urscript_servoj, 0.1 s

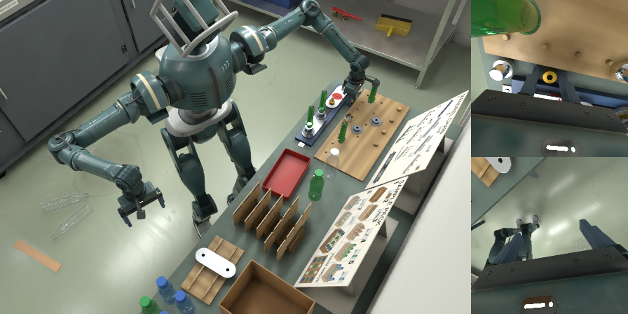R joints 67 87 -57 114 -87 100 -153, 356 -419 198, 0 0 -100, 0 -100 0, 110. L joints 83 103 -110 92 91 -63 9, 258 609 12, -1 0 -100, 35 -94 0, 39. Torso joints 431. Base. Camera 1091 -471 1350, -52 29 -80, 55 83 -6
servoj([1.1739, 1.5183, -0.9927, 1.9971, -1.5129, 1.7443, -2.6628]) # right
rq_move(0) # right
servoj([1.4404, 1.7893, -1.9131, 1.5990, 1.5852, -1.1063, 0.1549]) # left
rq_move(164) # left
set_torso([0.431])
set_base([0.000, 0.000, 0.0000])

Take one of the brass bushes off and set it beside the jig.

servoj([1.4412, 1.7906, -1.9107, 1.6026, 1.5837, -1.1086, 0.1567]) # left
rq_move(159) # left
set_base([0.000, 0.000, -0.0002])
